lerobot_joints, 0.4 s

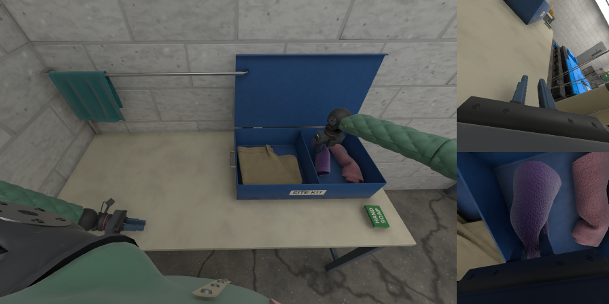R joints 73 31 -96 73 -100 71 22, 902 -190 125, 0 0 -100, 37 -93 0, 21. L joints 20 87 -96 106 20 48 -143, 288 471 50, 34 -88 -33, -75 -47 47, 22. Torso joints 923. Base. Head 20 49. Camera 136 32 859, 61 22 -76, 34 -94 0
{"right_j1.pos": 72.7, "right_j2.pos": 31.4, "right_j3.pos": -96.1, "right_j4.pos": 72.7, "right_j5.pos": -100.3, "right_j6.pos": 71.0, "right_j7.pos": 22.3, "right_grip.pos": 19, "left_j1.pos": 20.1, "left_j2.pos": 87.0, "left_j3.pos": -95.7, "left_j4.pos": 106.2, "left_j5.pos": 20.4, "left_j6.pos": 48.0, "left_j7.pos": -143.1, "left_grip.pos": 20, "t1.pos": 923.2, "forward.pos": 0.0, "left.pos": 0.0, "turn_left.pos": 0.0, "pan.pos": 20.1, "tilt.pos": 48.8}

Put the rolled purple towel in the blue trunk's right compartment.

{"right_j1.pos": 71.1, "right_j2.pos": 31.2, "right_j3.pos": -96.1, "right_j4.pos": 69.4, "right_j5.pos": -100.4, "right_j6.pos": 69.2, "right_j7.pos": 19.8, "right_grip.pos": 18, "left_j1.pos": 20.1, "left_j2.pos": 87.0, "left_j3.pos": -95.7, "left_j4.pos": 106.2, "left_j5.pos": 20.4, "left_j6.pos": 48.0, "left_j7.pos": -143.1, "left_grip.pos": 20, "t1.pos": 923.3, "forward.pos": 0.0, "left.pos": 0.1, "turn_left.pos": 0.0, "pan.pos": 20.1, "tilt.pos": 48.8}
